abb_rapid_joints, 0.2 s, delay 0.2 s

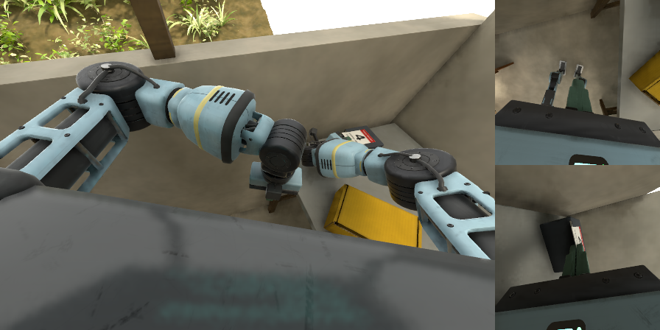R joints 89 12 -125 53 18 -89 43, 663 -319 80, 61 -78 -13, 5 -12 99, 0. L joints 104 11 -97 113 86 -84 103, 325 -19 163, -1 0 -100, 0 -100 0, 0. Torso joints 479. Base. Camera 131 12 589, 55 9 -83, 16 -99 0
T_ROB_R: MoveAbsJ [88.7,11.7,-125.1,52.8,18.5,-89.2,43.1], vmax, fine, tool0;
T_ROB_R: g_MoveTo 0.2;
T_ROB_L: MoveAbsJ [104.3,10.8,-97.0,113.3,85.7,-83.8,103.0], vmax, fine, tool0;
T_ROB_L: g_MoveTo 0.0;
Set_torso [479.4];
Set_base [0.0,0.0,0.0];

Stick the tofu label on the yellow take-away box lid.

T_ROB_R: MoveAbsJ [92.9,14.5,-123.9,61.2,18.7,-92.9,41.7], vmax, fine, tool0;
T_ROB_R: g_MoveTo 0.3;
T_ROB_L: MoveAbsJ [104.4,10.8,-97.0,113.3,85.7,-83.8,103.0], vmax, fine, tool0;
T_ROB_L: g_MoveTo 0.4;
Set_base [-0.2,0.0,0.0];
